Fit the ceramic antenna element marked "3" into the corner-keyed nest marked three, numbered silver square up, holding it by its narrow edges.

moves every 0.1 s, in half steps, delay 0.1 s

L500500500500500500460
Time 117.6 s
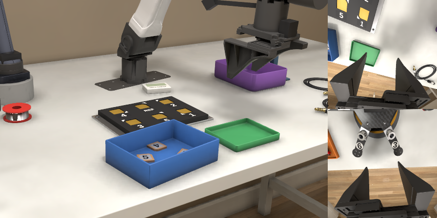C521 R430562371499600503574499568075 L538564471499600500573501568075

L497500497499504498460
L492500491497512497464
L488504479497524497500
L483508464499536496500
L476512452499550496500
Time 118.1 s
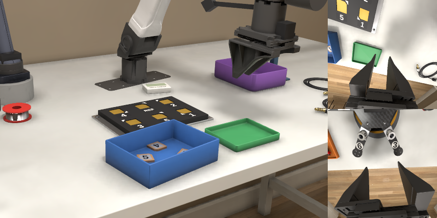C521 R430562371499600503574499568075 L537565469500600499579501561033

L470516442499562496500
L462520430499574496500
L459522423499584496500
L452524415497592497500
L445522410496596495500
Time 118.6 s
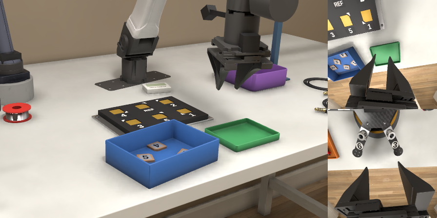C521 R430562371499600503574499568075 L528568455501600498599499511033

L440524407496600495500
L439524405496602498500
L440526409499600498500
L442526415500596500500
L446524426502590499500
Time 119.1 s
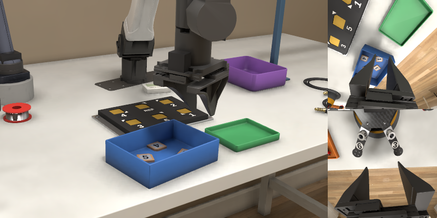C521 R430562371499600503574499568075 L514573435500600494577496436033

L451522432502580499500
L456520441502570499500
L462518451502558499500
L470516465503544500500
L479512475501532502500
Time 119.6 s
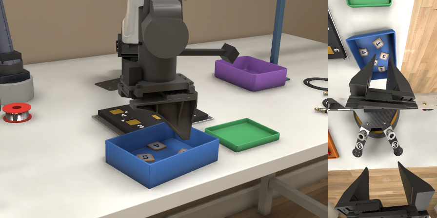C521 R430562371499600503574499568075 L505576421499600494530495405033

L486510486501520502500
hold
hold
hold
L485512492501500502500
L477520488501498502500
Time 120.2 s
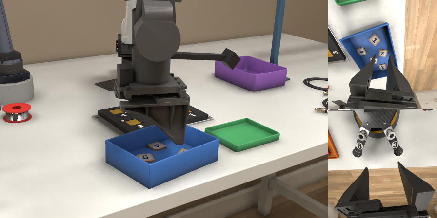C521 R430562371499600503574499568075 L504576419499600494520494402033

L475536492503498503500
L482550500505498503500
L488554502
L493552504
L493544504
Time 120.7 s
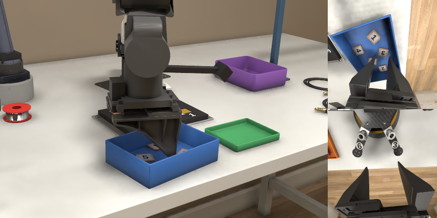C521 R430562371499600503574499568075 L500582417498600495522495402033

L494536505
L493528504
L493522504
hold
hold
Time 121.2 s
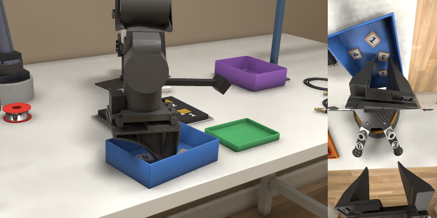C521 R430562371499600503574499568075 L500587417498600495521495402033

L494516502503500500488
hold
hold
hold
L494498502501498502500
L495468497497498500496
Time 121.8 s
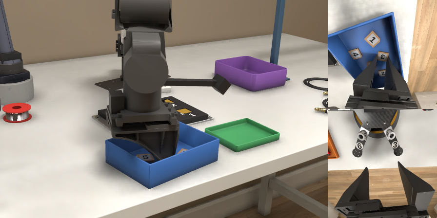C521 R430562371499600503574499568075 L500586417498600495521495402024

L493438498496498501500
L488416502494498505500
L479420525494492508500
L468440553495486512500
L462462582496480517500
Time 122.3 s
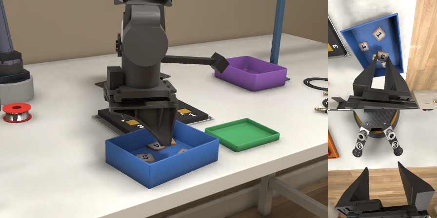C521 R430562371499600503574499568075 L498576421495600495525496403024

L453480602497474521500
L448490612498472523500
L446498613496472524500
L453508602494474521500
L460518586494478518500
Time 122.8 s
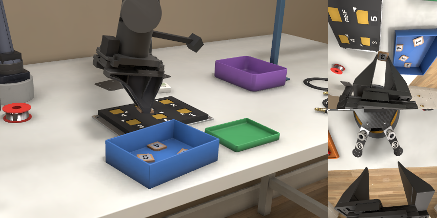C521 R430562371499600503574499568075 L488573445480597491545501411024

L469524563496484514500
L480526538496490508500
L489518517
L492508506497498503500
hold
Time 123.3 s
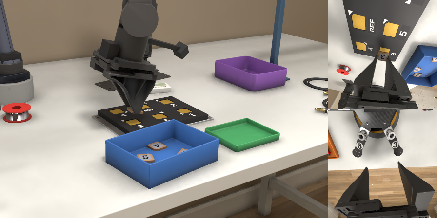C521 R430562371499600503574499568075 L483579456474596487553503416024

hold
hold
L492510499500500503500
L489524499
L489530499
L492528499503498503500
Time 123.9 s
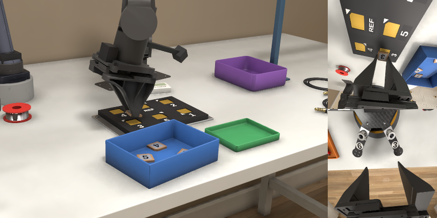C521 R430562371499600503574499568075 L483581455474595486553502415024

L493524501
L491520502
hold
hold
L507502481491502495500
L518494462479504491500
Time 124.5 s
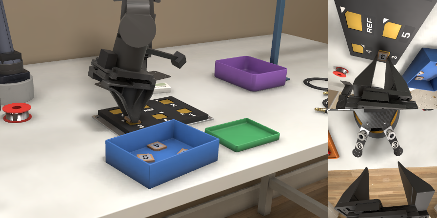C521 R430562371499600503574499568075 L482583455473595486554503416024

L518494462478502490500
L516494469480500488500
L522500489490498488500
L526506509501496483500
L519508510507498481500
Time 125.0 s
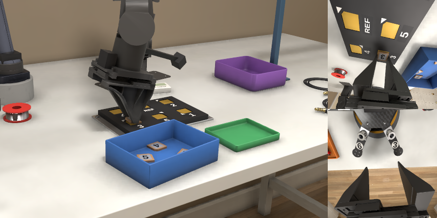C521 R430562371499600503574499568075 L484583455476596483554499416024

L515508508512498480500
L509508505513498481500
L504506502511498483500
L503506500
hold
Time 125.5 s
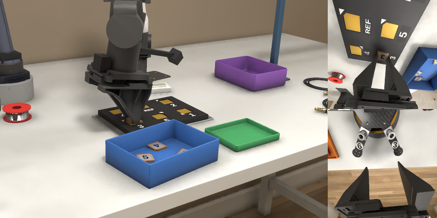C521 R430562371499600503574499568075 L483584455485598488554498416024

hold
L504504502505500496516
hold
hold
hold
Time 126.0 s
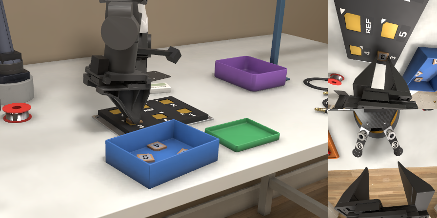C521 R430562371499600503574499568075 L483584455486598489554498416024

hold
hold
hold
hold
L505496493497500497500
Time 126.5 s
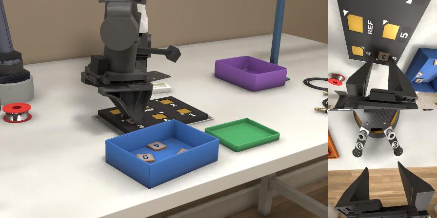C521 R430562371499600503574499568075 L483584456487599490554499416040

L504478489493500498500
L503458487490500498500
L503436487
L504420489
L502412493
L500418497
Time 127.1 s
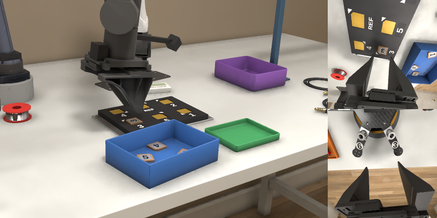C521 R430562371499600503574499568075 L484576454487598488555497416040

L500434500
L503454500
L503472500
hold
hold
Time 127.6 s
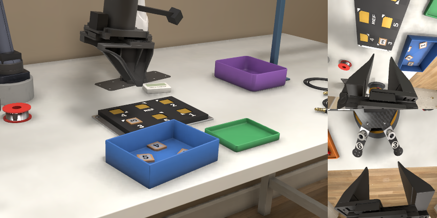C521 R430562371499600503574499568075 L484565454487598488555497416040

hold
hold
hold
hold
hold
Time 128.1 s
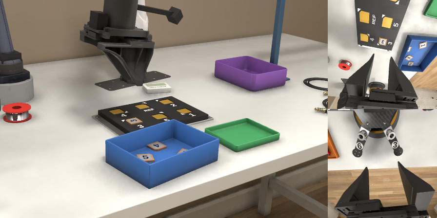C521 R430562371499600503574499568075 L484565454487598488554497416040

hold
hold
hold
hold
hold
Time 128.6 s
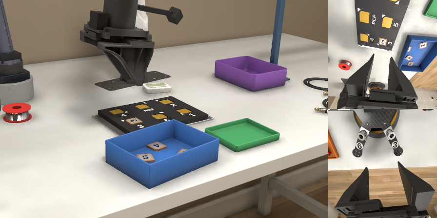C521 R430562371499600503574499568075 L484564454487598488554497416040

done
